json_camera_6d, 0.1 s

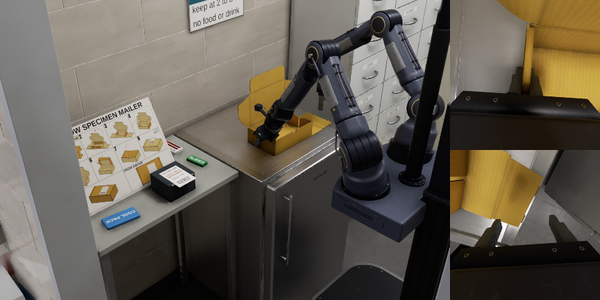R 425 -207 2263, 2 84 54, 30 -52 80, 86. L 137 -28 2104, -34 52 78, 73 -38 57, 9. Base. Camera 1122, -2 -85 -53
{"right": {"position": [0.425, -0.207, 2.263], "rotation": [-0.953, -0.143, 0.266, 0.301, -0.519, 0.800], "gripper": 0.086}, "left": {"position": [0.137, -0.028, 2.104], "rotation": [-0.593, -0.765, 0.251, 0.730, -0.379, 0.569], "gripper": 0.009}, "base": [0.000, 0.000, 0.000]}

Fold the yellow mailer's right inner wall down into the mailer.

{"right": {"position": [0.442, -0.208, 2.287], "rotation": [-0.892, -0.224, 0.394, 0.452, -0.489, 0.746], "gripper": 0.086}, "left": {"position": [0.136, -0.025, 2.108], "rotation": [-0.589, -0.773, 0.235, 0.727, -0.381, 0.571], "gripper": 0.007}, "base": [0.000, 0.000, 0.000]}
